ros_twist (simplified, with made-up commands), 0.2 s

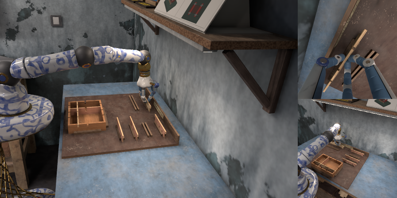R 719 99 52, 10 1 -100, -100 0 -10, 7, tips 0 -16 147, 8 5 146, -7 5 147. Base. Camera 359 -1172 666, 26 87 -42, 96 -26 6

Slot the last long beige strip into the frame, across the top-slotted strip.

twist: {linear: {x: 0.000, y: 0.000, z: 0.000}, angular: {x: 0.00, y: 0.00, z: 0.00}}
gripper: {position: 0.000}
thumb: {thumb_x: 0.000, thumb_y: 0.086, thumb_z: -0.043}
index: {index_x: -0.096, index_y: -0.054, index_z: -0.064}
middle: {middle_x: 0.076, middle_y: -0.041, middle_z: -0.064}
cmd_vel: {linear: {x: 0.000, y: 0.000}, angular: {z: 0.00}}
